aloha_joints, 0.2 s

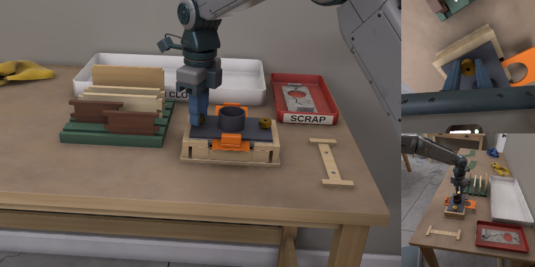R joints -17 41 -1 77 0 63 151, 639 172 77, 0 0 -100, 71 -70 0, 23. Torso joints 434. Camera -186 422 496, 84 -26 -47, -29 -96 2
[-0.299, 0.711, -0.016, 1.337, 0.009, 1.098, 2.636, 0.21, 0.434]

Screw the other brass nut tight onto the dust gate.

[-0.291, 0.704, 0.000, 1.350, -0.009, 1.081, 2.569, 0.31, 0.434]
